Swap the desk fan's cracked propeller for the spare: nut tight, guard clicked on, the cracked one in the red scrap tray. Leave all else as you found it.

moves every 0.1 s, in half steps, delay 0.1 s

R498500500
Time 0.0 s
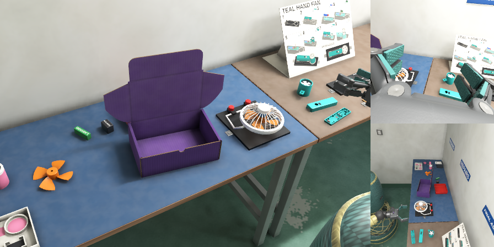C541 R644663497439506579578520559112e791661407

B501500506
B504500520
R496500501 B507500537
B509500551
R496500501 B510501559
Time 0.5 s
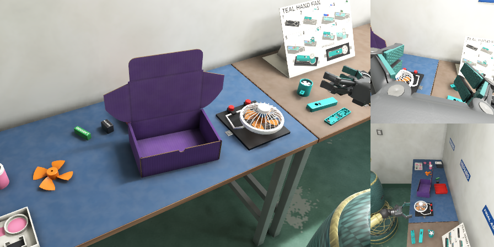C541 R629663500432506573573520565112e785661419

B511501560
B510501553
B508500540
B505500524
hold
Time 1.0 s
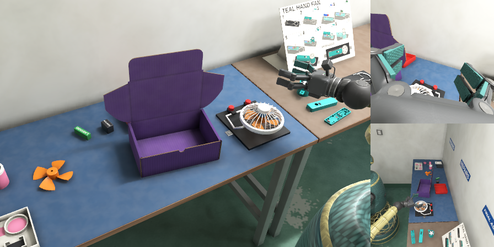C541 R595663504420507559559520578112e762660455

R505498497
hold
hold
hold
hold
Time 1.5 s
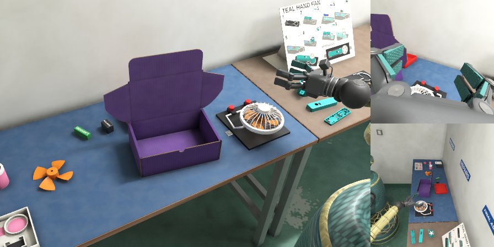C541 R594663504419506559559520578112e760661457

R503486486496500489500e503492495
R507472471493498478500e505480489
R509484461489496469491e503468486
R511520459485496460500e500470492
R510558465482494451486e488474506
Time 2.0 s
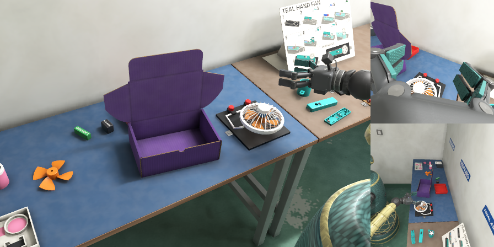C541 R596660497421525557561514578103e761657455

R503588476478490444500e470460522
R495594487479490448500
R491576496485492460500
R493546503489494475500
R496520501
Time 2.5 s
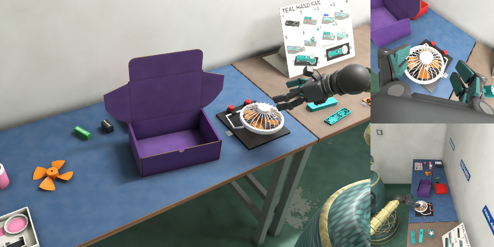C541 R596681493437564544558500582095e753646459

hold
hold
hold
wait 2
R498498500
hold
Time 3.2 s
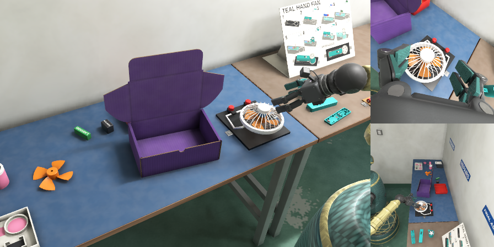C541 R596683493438566543557500582095e751643460

hold
R498500500
hold
R494502501500500498478
R472510508
R447522515500500500467
R443530518
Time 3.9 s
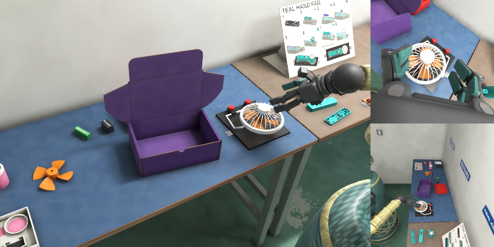C541 R593683494439566543557500582080e748640462

R455530518
R470524516
R481518510
R491508504
R498502502
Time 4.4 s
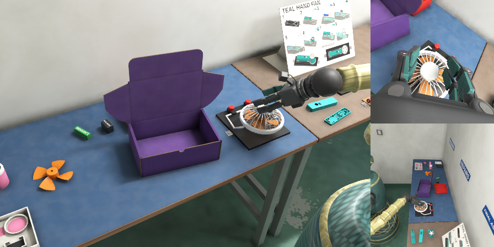C541 R582691498438566543557500582061e736633469

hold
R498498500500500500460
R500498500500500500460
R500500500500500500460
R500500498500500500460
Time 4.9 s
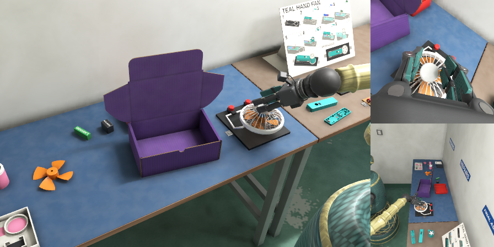C541 R582691499438566543557500582043e736633470

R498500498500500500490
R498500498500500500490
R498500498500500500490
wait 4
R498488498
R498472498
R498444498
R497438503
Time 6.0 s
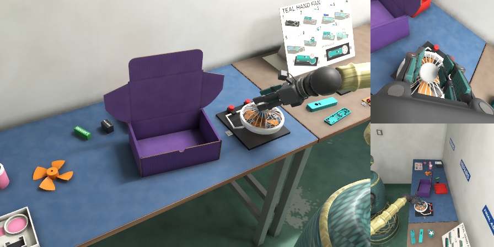C541 R582688499438566543557500582042e736632469

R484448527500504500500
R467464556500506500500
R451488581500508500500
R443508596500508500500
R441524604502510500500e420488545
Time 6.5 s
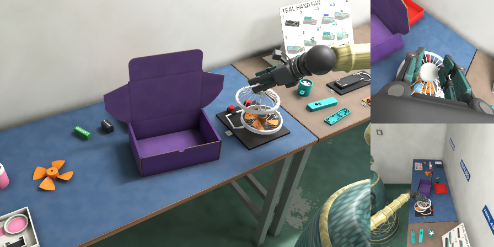C541 R575677510440566545560500580042e728623470

R441534604502512500500
R444540600502512500500
R445544596502510500500
R446552594502510500500
R449560589502510502500
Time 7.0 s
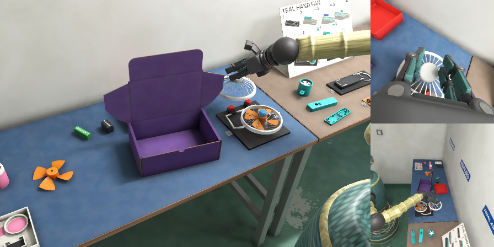C541 R559686538445567550567500574042e705621482

R462570569502508502500
R475572546502506500500
R489558522
R497540503502502500522
R502518498
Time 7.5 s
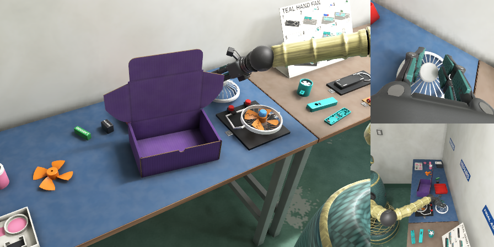C541 R549703554448566554572500569042e689627491

R500506498500500500500
hold
hold
hold
hold
R509472490493506503500
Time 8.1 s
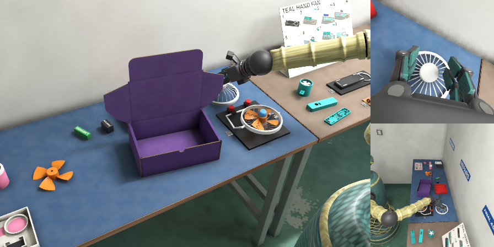C541 R549706554448566554572500569064e689629491

R517444477482516506500
R529434453464536512500
R537442435445556518500
R541452427436566520500
R544464424439572517500
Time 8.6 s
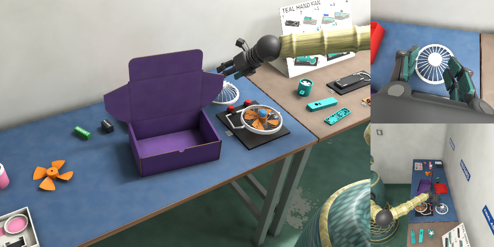C541 R557692543456577546588528538064e695622486

R542472423442576513500
R540474425442580509500
R540480425448582504500
R542484423451584499500
R543486421456588496500e497466477
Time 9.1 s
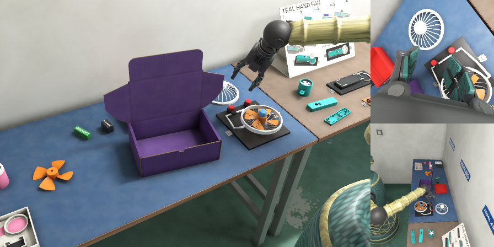C541 R569685522475593527580535452064e699614480

R543490420459588493500e496464474
R545500418463588490500e494460472
R543510420468584487500
R533524438476568486500
R521534464484548488500
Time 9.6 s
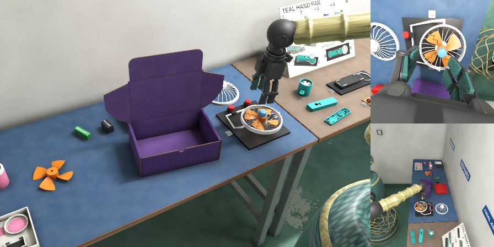C541 R581685501495600505519506402064e699604472

R510524484492526492500
hold
hold
hold
R498520502498494500484
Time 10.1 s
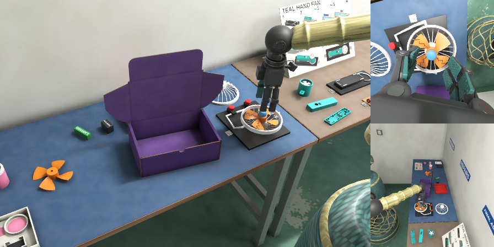C541 R583689498500600500503500400064e696601471

R497538503500490500477
R497544503500492500500
R500538500500496500490
R500524500
R500514500
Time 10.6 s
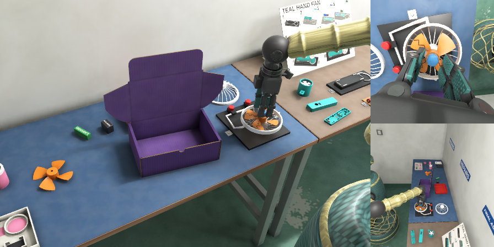C541 R583699498500600500508500400040e694604474

R500508500
hold
hold
R500498500500500500460
hold
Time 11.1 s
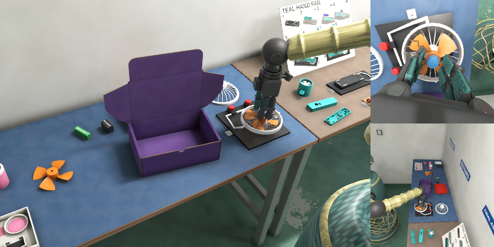C541 R583700498500600500508500400040e694605475

hold
hold
hold
hold
R500500502500468500500e508518512
R500500502500434500500
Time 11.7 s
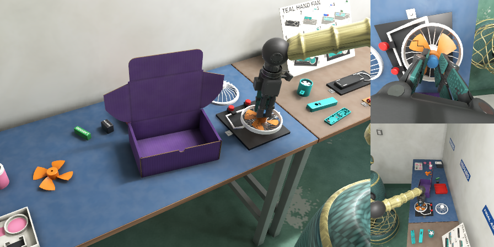C541 R583700498500600500508500400023e694605475

R500500502500410500500
R498500502500396500500
R498500502500394502500e517546524
R498500502500394502504
R497500503498394500500
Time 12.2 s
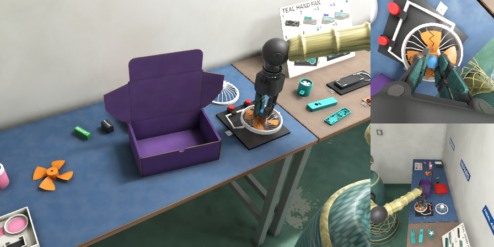C541 R583700498500600500579500439023e698614480

R497500503500396500500
R497500503500396502500e512540519
R497500503500396502500
R495500503500396502500
R495500503500396502500
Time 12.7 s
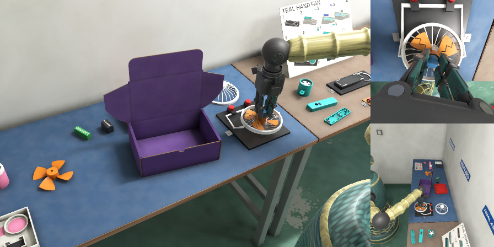C541 R583700498501600500594499533023e700624485

R495500503498396502500e507536516
R496500501498394502500
R494500501499396504500
R496500501499396504500
R496500501498396502500
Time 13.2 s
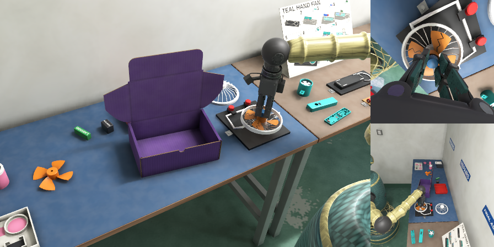C541 R583700498501600500524499597023e702632489

R494500501498394502500
R494500501498394502500e501530513
R494500501498394502500
R494500499498396502500
R496500499498396502500
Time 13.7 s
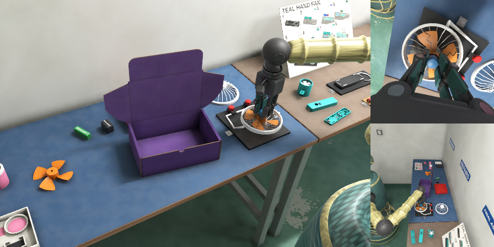C541 R583700498500600500432500573023e703638491

R496500499498394502500e500528510
R496500499498394500500
R496500499498396500500
R496500499498396500500
R496500499498396502500
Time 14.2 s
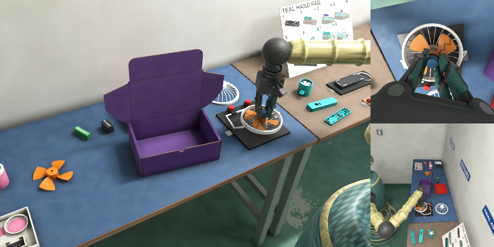C541 R583700498500600500401500483023e703644493

R496500499498394502500e500526508
R496500499498394500500
R496500499498404502500
R496500499500420502500
R496500499500450502500
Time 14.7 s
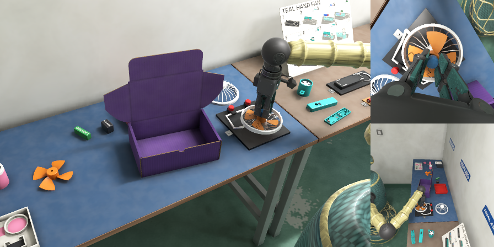C541 R583700498500600500458500409023e703649495

R496500499500480500500
hold
hold
R498500500
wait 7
R498500500500530500510
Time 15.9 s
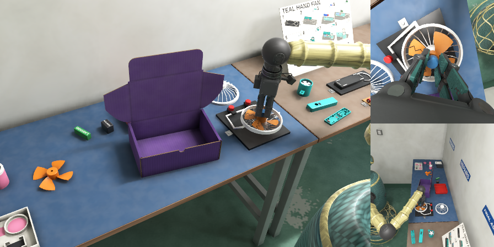C541 R583700498500600500479500402023e703650495

R496500501500564500500
R496500499500584500500
R498498500500596500500
R500498500502602500500e503486495
R500500500502604500500
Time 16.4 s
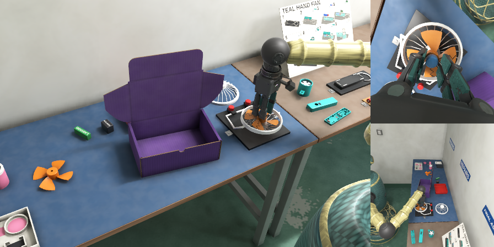C541 R582700498500600500427500432033e702646494

R500500500500604500500
R500498498500604500500
R498498498500602498500
R498498500502602498500e497482495
R500500500502602500500
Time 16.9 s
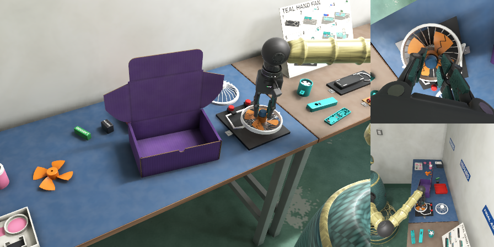C541 R582700498500600500403500524033e702641492

R500500500500602500500
R500498500500604500500
R498498500502604500500
R500500498502602500500e498480491
R500500498500604500500
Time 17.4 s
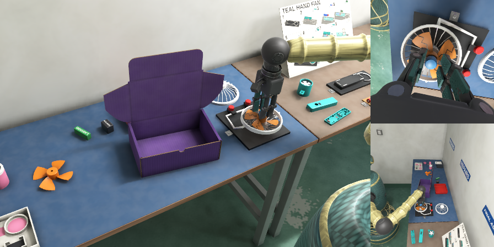C541 R582700499500600500467500594033e702634490

R500500500500604500500
R498498500502602498500
R500498498500604498500e496478491
R500498500500602500500
R500500502502602500500
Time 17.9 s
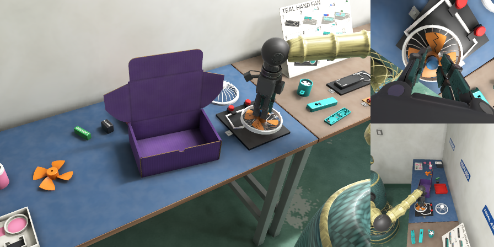C541 R582700498501600500562500579033e701628487

R498498500502604500500
R498498498500604500500
R500500498500602498500e493470486
R500500500502600498500
R498498500502592500500
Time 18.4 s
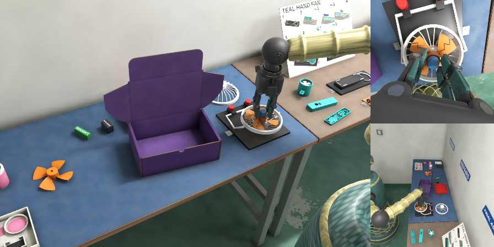C541 R583700498500600500600500492033e699619483

R500496498500574500484
R500500498500516500500
R498502500500454500500
R496500501500418500500
R496500501500400500500e510540521
